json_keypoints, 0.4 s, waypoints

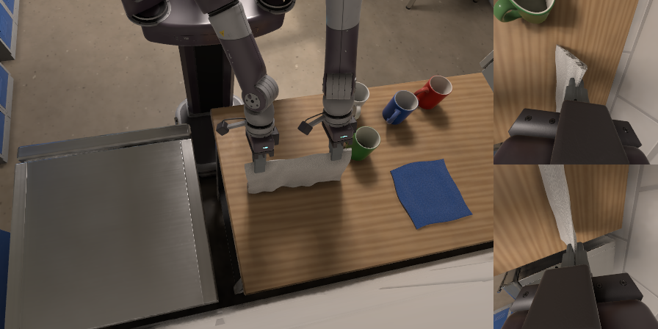R 568 37 191, 39 0 -92, 92 1 39, 6. L 570 251 192, 39 15 -91, 92 -7 38, 3. Camera 875 -119 987, -37 14 -92, 20 98 7
{"right": {"points": [521.0, 36.6, 301.2, 555.5, 36.7, 185.5, 579.6, 36.9, 195.7]}, "left": {"points": [523.4, 233.3, 300.7, 580.5, 250.2, 196.0, 559.7, 251.9, 187.3]}}

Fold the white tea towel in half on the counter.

{"right": {"points": [479.2, 35.7, 253.4, 512.9, 36.0, 137.7, 534.3, 36.2, 146.2]}, "left": {"points": [484.1, 240.0, 253.5, 541.3, 251.8, 147.9, 518.3, 253.6, 138.6]}}
